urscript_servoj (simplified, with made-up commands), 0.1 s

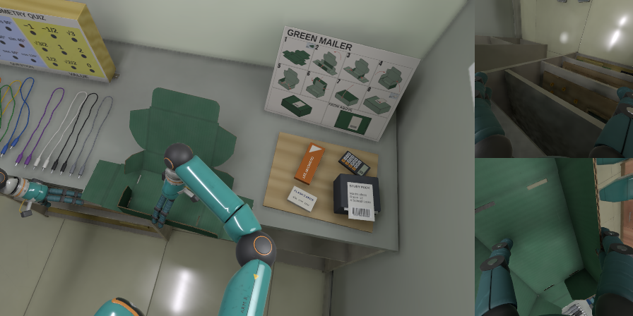R joints 85 26 -58 71 89 -98 -99, 471 0 881, -29 11 -95, -89 34 31, 126, tips 0 -75 145, 12 74 146, -12 74 146. L joints 38 79 -50 83 123 -56 -90, 424 386 754, 8 -55 -83, -13 82 -56, 126, tips 0 100 128, 12 -98 131, -12 -99 131. Torso joints 460. Base. Camera 229 -231 1855, 41 7 -91, 23 -97 3
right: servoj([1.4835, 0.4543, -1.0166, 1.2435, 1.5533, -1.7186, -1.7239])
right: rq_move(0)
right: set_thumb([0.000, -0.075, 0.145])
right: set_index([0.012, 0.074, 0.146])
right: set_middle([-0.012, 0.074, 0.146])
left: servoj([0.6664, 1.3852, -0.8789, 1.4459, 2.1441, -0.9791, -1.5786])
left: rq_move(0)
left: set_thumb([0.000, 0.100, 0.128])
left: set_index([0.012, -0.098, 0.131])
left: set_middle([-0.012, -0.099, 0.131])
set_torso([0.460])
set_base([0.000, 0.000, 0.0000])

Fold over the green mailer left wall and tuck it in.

right: servoj([1.4730, 0.4435, -1.0165, 1.2041, 1.5684, -1.7212, -1.7549])
right: rq_move(17)
right: set_thumb([0.000, -0.073, 0.146])
right: set_index([0.012, 0.073, 0.146])
right: set_middle([-0.012, 0.071, 0.148])
left: servoj([0.7198, 1.4246, -0.9128, 1.5509, 2.0427, -0.9572, -1.4338])
left: set_index([0.012, -0.099, 0.130])
left: set_middle([-0.012, -0.100, 0.130])
